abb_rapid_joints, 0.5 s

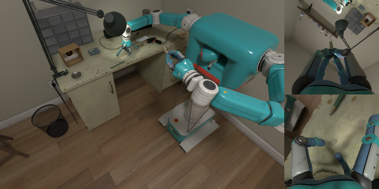R joints 5 79 -3 93 78 -89 98, 358 -595 782, -2 -1 -100, -7 -100 1, 37, tips 0 -29 113, 96 0 108, 0 21 111, -96 0 108. L joints 86 53 -63 88 -1 45 91, 488 10 1164, -14 -99 4, 14 -6 -99, 4, tips 0 9 124, 5 0 123, 0 -8 123, -5 0 123. Torso joints 356. Camera 881 372 1540, -37 -52 -77, -82 57 1
T_ROB_R: MoveAbsJ [4.6,78.7,-3.0,92.7,78.1,-89.3,98.4], vmax, fine, tool0;
T_ROB_R: g_MoveTo 37.2;
T_ROB_R: Set_thumb [0.0,-29.3,112.7];
T_ROB_R: Set_index [96.3,0.0,108.3];
T_ROB_R: Set_middle [0.0,21.2,111.1];
T_ROB_R: Set_ring [-95.9,0.0,108.3];
T_ROB_L: MoveAbsJ [85.6,52.8,-63.3,88.2,-1.4,44.8,90.6], vmax, fine, tool0;
T_ROB_L: g_MoveTo 4.2;
T_ROB_L: Set_thumb [0.0,9.4,123.5];
T_ROB_L: Set_index [5.3,0.0,122.7];
T_ROB_L: Set_middle [0.0,-8.2,123.3];
T_ROB_L: Set_ring [-5.5,0.0,122.9];
Set_torso [355.6];

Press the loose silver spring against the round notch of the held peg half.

T_ROB_R: MoveAbsJ [3.5,78.6,-2.5,93.1,77.8,-88.3,97.9], vmax, fine, tool0;
T_ROB_R: g_MoveTo 23.0;
T_ROB_R: Set_thumb [0.0,-20.0,111.3];
T_ROB_R: Set_index [95.9,0.0,108.3];
T_ROB_R: Set_middle [0.0,16.2,110.3];
T_ROB_R: Set_ring [-96.0,0.0,108.2];
T_ROB_L: g_MoveTo 0.0;
T_ROB_L: Set_thumb [2.0,-9.7,111.5];
T_ROB_L: Set_index [-11.8,0.0,111.5];
T_ROB_L: Set_middle [5.0,16.8,105.3];
T_ROB_L: Set_ring [4.7,2.0,117.5];
